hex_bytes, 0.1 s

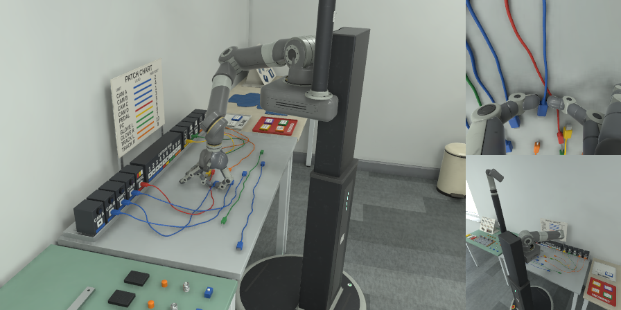R -69 814 1563, -2 99 12, -95 -6 32, 12, tips 0 -19 157, 30 125 157, 0 16 160, -30 125 157. Base. Camera 820, 0 40 92, 100 -1 0

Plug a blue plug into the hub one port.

801806817800800800EA1800800800800800800800800800800800800800800800
